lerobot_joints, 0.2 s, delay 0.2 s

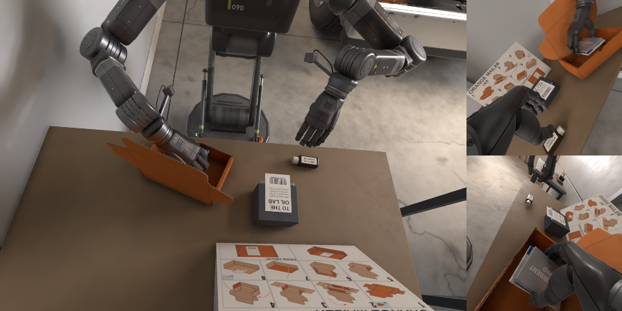R joints 56 39 -46 90 81 -75 -33, 514 -155 885, 0 0 -100, 35 94 0, 80, tips 14 -1 124, 21 94 125, 5 95 125, -13 90 121, -28 91 109. L joints 52 57 -45 130 55 -73 33, 434 176 952, 9 -5 -99, -88 47 -10, 32, tips 15 -23 124, 21 -70 126, 4 -71 125, -12 -71 122, -27 -74 110. Torso joints 276. Base. Camera 808 -83 1570, -42 8 -90, -3 99 10
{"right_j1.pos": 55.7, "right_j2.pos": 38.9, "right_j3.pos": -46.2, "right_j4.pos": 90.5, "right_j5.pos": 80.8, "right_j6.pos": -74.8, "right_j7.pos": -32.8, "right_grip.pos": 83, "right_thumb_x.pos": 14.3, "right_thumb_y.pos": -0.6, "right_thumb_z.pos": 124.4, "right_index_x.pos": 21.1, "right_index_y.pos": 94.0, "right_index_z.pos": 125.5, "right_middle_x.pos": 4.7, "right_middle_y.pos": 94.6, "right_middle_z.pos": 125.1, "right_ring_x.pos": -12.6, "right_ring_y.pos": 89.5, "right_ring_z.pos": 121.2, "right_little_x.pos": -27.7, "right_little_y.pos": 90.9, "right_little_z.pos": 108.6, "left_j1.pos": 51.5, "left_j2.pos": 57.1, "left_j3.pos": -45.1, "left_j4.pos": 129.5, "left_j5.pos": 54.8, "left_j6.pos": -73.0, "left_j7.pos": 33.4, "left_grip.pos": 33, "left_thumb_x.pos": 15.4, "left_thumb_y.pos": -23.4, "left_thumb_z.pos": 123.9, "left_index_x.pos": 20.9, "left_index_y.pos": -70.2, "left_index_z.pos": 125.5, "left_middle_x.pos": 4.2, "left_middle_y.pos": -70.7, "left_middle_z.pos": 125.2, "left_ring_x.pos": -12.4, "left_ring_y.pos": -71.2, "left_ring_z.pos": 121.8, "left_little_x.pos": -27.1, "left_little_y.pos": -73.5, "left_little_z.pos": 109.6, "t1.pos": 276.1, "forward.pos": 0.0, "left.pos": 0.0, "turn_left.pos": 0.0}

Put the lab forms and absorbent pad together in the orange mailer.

{"right_j1.pos": 50.2, "right_j2.pos": 37.8, "right_j3.pos": -47.4, "right_j4.pos": 87.0, "right_j5.pos": 78.3, "right_j6.pos": -69.0, "right_j7.pos": -37.7, "right_grip.pos": 68, "right_thumb_x.pos": 15.3, "right_thumb_y.pos": 16.4, "right_thumb_z.pos": 125.4, "right_index_x.pos": 20.7, "right_index_y.pos": 84.8, "right_index_z.pos": 125.8, "right_middle_x.pos": 4.5, "right_middle_y.pos": 89.0, "right_middle_z.pos": 125.1, "right_ring_x.pos": -13.1, "right_ring_y.pos": 88.3, "right_ring_z.pos": 121.3, "right_little_x.pos": -27.8, "right_little_y.pos": 90.9, "right_little_z.pos": 109.0, "left_j1.pos": 51.5, "left_j2.pos": 57.1, "left_j3.pos": -45.1, "left_j4.pos": 129.5, "left_j5.pos": 54.9, "left_j6.pos": -73.0, "left_j7.pos": 33.3, "left_grip.pos": 34, "left_thumb_x.pos": 15.3, "left_thumb_y.pos": -23.2, "left_thumb_z.pos": 123.9, "left_index_x.pos": 21.0, "left_index_y.pos": -70.1, "left_index_z.pos": 125.5, "left_middle_x.pos": 4.2, "left_middle_y.pos": -71.5, "left_middle_z.pos": 125.2, "left_ring_x.pos": -12.4, "left_ring_y.pos": -71.6, "left_ring_z.pos": 121.8, "left_little_x.pos": -27.1, "left_little_y.pos": -73.9, "left_little_z.pos": 109.7, "t1.pos": 276.1, "forward.pos": 0.1, "left.pos": 0.0, "turn_left.pos": 0.0}
